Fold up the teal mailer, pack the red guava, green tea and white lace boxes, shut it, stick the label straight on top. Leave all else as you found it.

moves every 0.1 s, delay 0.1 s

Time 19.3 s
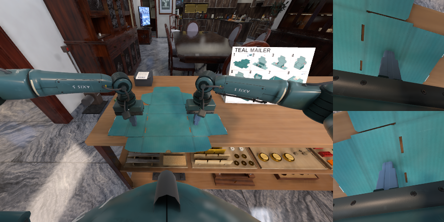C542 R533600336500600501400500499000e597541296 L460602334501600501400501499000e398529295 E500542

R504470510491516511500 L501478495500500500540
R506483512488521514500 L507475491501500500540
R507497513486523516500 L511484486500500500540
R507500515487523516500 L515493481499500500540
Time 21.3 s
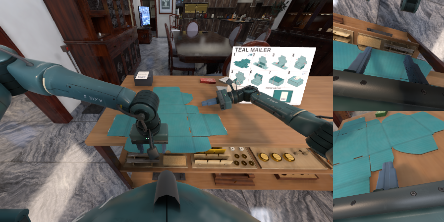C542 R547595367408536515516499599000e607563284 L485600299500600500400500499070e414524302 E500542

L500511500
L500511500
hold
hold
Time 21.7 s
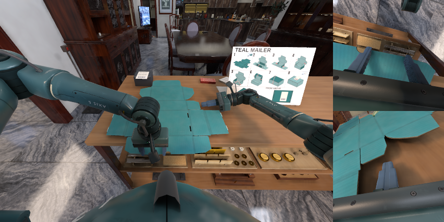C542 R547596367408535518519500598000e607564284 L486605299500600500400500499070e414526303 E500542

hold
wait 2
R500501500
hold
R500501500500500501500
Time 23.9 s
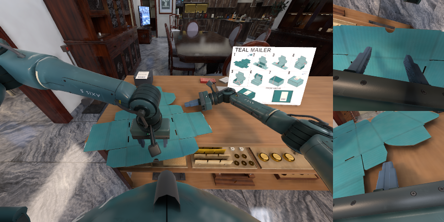C542 R524596367406534509510500600000e597566291 L487593304500599512400500500070e415518301 E500542

L516496539529500500500
L515499539529500500500e531492504
L515506539529500500500
L512515531523500500500
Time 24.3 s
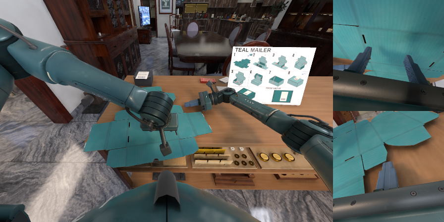C542 R524596367406534509510500599000e597566291 L493590319500587549400500499070e425513302 E500542

L507526515512500500500
L502529504504500500500
L500525501
L500516500
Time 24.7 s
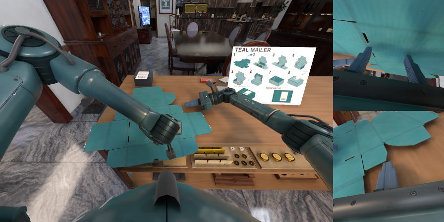C542 R524596367406534509510500599000e597566291 L497599328499575567400500499070e435519305 E500542

hold
hold
hold
hold
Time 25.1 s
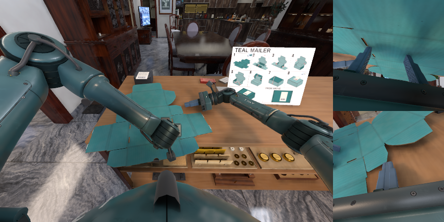C542 R524596367406534509510500599000e597566291 L497601328499573568400500499070e436520306 E500542

hold
hold
R501501502
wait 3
R477498496500494500500
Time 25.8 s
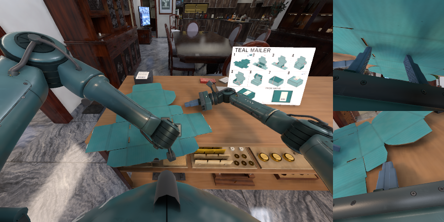C542 R524596368406534509510500599000e597566291 L497600328499573569400500499070e436520306 E500542

R454496490500488500500
R441495487500485500500
R447496487500486499500
R467492489500489500500
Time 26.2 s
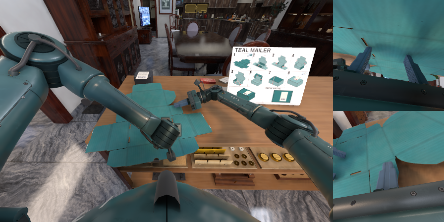C542 R506594363406534494494500600000e588566297 L497600328499573569400500499070e436520306 E500542

R487489490500492500500
R500488489500494500500e504490503
R501488487499493500500e505490501
R501490485499493500500
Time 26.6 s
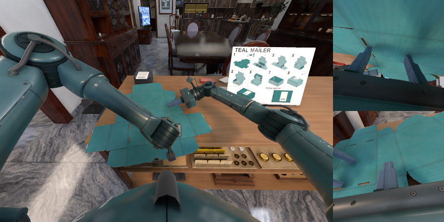C542 R500590358408534483482500598000e583564300 L497600328499573569400500499070e436520306 E500542

R502492483500494500500
R503496483500496500500
R503498484
R503500485
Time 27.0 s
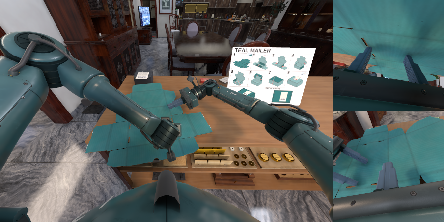C542 R501587351409535476475500597000e586562299 L497600328499573569400500499070e436520306 E500542

R504502485
R503504487
R503504488
R502505490
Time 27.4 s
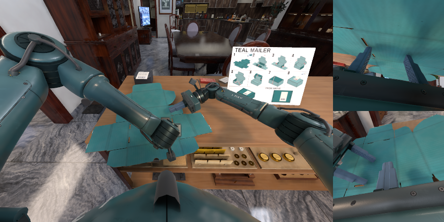C542 R502587345409535476475500597000e593563295 L497600328499573569400500499070e436520306 E500542

R502505493
R500501502
R498497511
R496495519
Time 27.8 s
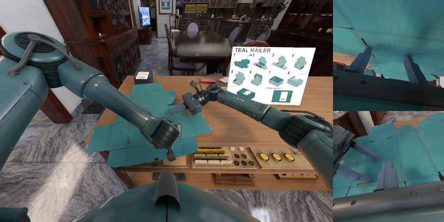C542 R503588343409535476475500597000e595564294 L497600328499573569400500499070e436520306 E500542

R496497522
R496500523500501500500
R496504523500502500500
R497508524500505500500
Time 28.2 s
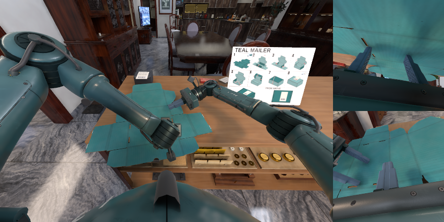C542 R501587352409534477475500597000e588563298 L497600328499573569400500499070e436520306 E500542

R498511522500507500500
R500513518500507500500
R500511513500506500500
R500507507
